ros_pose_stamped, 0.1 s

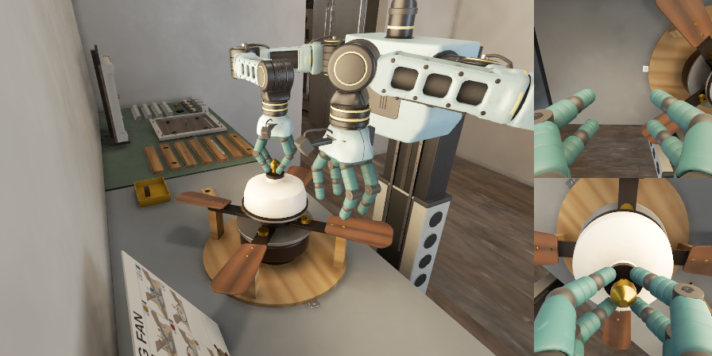R 388 -17 266, 0 0 -100, 75 -66 0, 13, tips 19 -15 132, 19 15 131, -19 15 131, -19 -14 131. L 413 281 330, 0 0 -100, -1 -100 0, 54, tips 18 35 131, 19 -36 131, -19 -35 131, -19 35 131. Base. Camera 744 684 631, -38 -80 -46, -90 43 -1
right_pose: {position: {x: 0.3876, y: -0.0174, z: 0.2659}, orientation: {x: 0.910, y: 0.414, z: 0.000, w: 0.001}}
right_gripper: {position: 0.0133}
right_thumb: {thumb_x: 0.0189, thumb_y: -0.0146, thumb_z: 0.1315}
right_index: {index_x: 0.0186, index_y: 0.0149, index_z: 0.1310}
right_middle: {middle_x: -0.0186, middle_y: 0.0148, middle_z: 0.1312}
right_ring: {ring_x: -0.0186, ring_y: -0.0144, ring_z: 0.1308}
left_pose: {position: {x: 0.4129, y: 0.2814, z: 0.3299}, orientation: {x: -1.000, y: 0.007, z: -0.001, w: 0.002}}
left_gripper: {position: 0.0544}
left_thumb: {thumb_x: 0.0185, thumb_y: 0.0349, thumb_z: 0.1313}
left_index: {index_x: 0.0186, index_y: -0.0357, index_z: 0.1308}
left_middle: {middle_x: -0.0186, middle_y: -0.0348, middle_z: 0.1311}
left_ring: {ring_x: -0.0186, ring_y: 0.0348, ring_z: 0.1314}
base: {forward: 0.0000, left: 0.0000, turn_left: 0.000}

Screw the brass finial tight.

right_pose: {position: {x: 0.3878, y: -0.0179, z: 0.2660}, orientation: {x: 0.763, y: 0.647, z: -0.001, w: 0.001}}
right_gripper: {position: 0.0139}
right_index: {index_x: 0.0186, index_y: 0.0149, index_z: 0.1309}
right_middle: {middle_x: -0.0186, middle_y: 0.0149, middle_z: 0.1311}
right_ring: {ring_x: -0.0186, ring_y: -0.0149, ring_z: 0.1313}
left_gripper: {position: 0.0545}
left_thumb: {thumb_x: 0.0187, thumb_y: 0.0352, thumb_z: 0.1304}
left_index: {index_x: 0.0186, index_y: -0.0361, index_z: 0.1308}
left_middle: {middle_x: -0.0186, middle_y: -0.0356, middle_z: 0.1310}
left_ring: {ring_x: -0.0186, ring_y: 0.0347, ring_z: 0.1315}
base: {forward: 0.0001, left: -0.0002, turn_left: 0.000}
